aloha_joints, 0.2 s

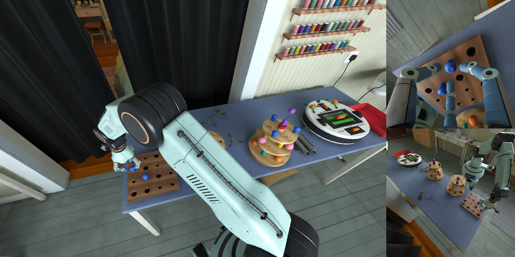R joints -24 46 82 -5 45 102, 515 242 71, 0 -1 -100, 26 -96 0, 40, tips 0 -28 147, 24 14 147, -24 14 147. Torso joints 277. Base. Camera 40 170 745, 58 -34 -74, -51 -86 0
[-0.425, 0.797, 1.432, -0.084, 0.794, 1.786, 0.28, 0.000, -0.028, 0.147, 0.024, 0.014, 0.147, -0.024, 0.014, 0.147, 0.277, 0.000, 0.000, 0.000]

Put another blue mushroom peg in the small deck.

[-0.424, 0.801, 1.435, -0.084, 0.785, 1.785, 0.28, 0.000, -0.028, 0.147, 0.025, 0.014, 0.147, -0.024, 0.014, 0.147, 0.277, 0.000, 0.000, 0.000]
